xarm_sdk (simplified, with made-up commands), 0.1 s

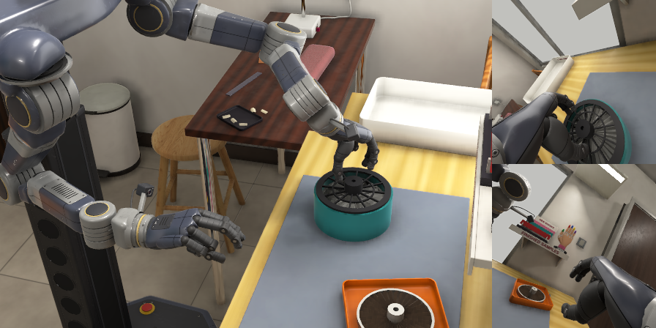R 426 -236 181, 81 14 -58, 59 -5 81, 50, tips 14 14 124, 24 79 126, 6 79 125, -10 40 66, -21 39 60. L 569 115 140, 1 0 -100, -58 -82 0, 65, tips 15 -7 125, 23 -87 125, 6 -86 125, -10 -40 66, -21 -39 60. Base. Camera 818 -1032 972, -33 75 -57, 93 36 -6
right.set_servo_cartesian([426.4, -235.6, 180.9, 125.4, -7.0, 94.9])
right.set_gripper_position(443)
right.move_thumb(14.4, 14.2, 124.3)
right.move_index(24.0, 79.2, 125.6)
right.move_middle(6.4, 79.3, 125.2)
right.move_ring(-9.9, 39.9, 66.0)
right.move_little(-21.4, 38.7, 59.9)
left.set_servo_cartesian([568.7, 115.2, 140.4, -179.8, -0.2, -35.2])
left.set_gripper_position(574)
left.move_thumb(15.1, -6.7, 124.5)
left.move_index(23.3, -86.6, 124.9)
left.move_middle(6.1, -86.3, 125.0)
left.move_ring(-10.0, -40.1, 65.9)
left.move_little(-21.1, -38.7, 60.0)
base.move(0.0, 0.0, 0.0)

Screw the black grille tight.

right.set_servo_cartesian([426.5, -235.6, 180.8, 125.4, -7.0, 94.9])
right.set_gripper_position(441)
right.move_thumb(14.5, 14.3, 124.3)
right.move_index(24.0, 78.5, 125.5)
right.move_ring(-9.9, 39.8, 66.0)
right.move_little(-21.4, 38.7, 59.7)
left.set_servo_cartesian([568.6, 115.9, 121.6, -179.8, -0.2, -35.2])
left.set_gripper_position(488)
left.move_thumb(15.1, -10.6, 124.5)
left.move_index(23.3, -80.8, 124.9)
left.move_middle(6.1, -81.4, 125.0)
left.move_ring(-10.0, -40.2, 65.4)
left.move_little(-20.9, -38.6, 60.1)
base.move(-0.1, 0.0, 0.0)
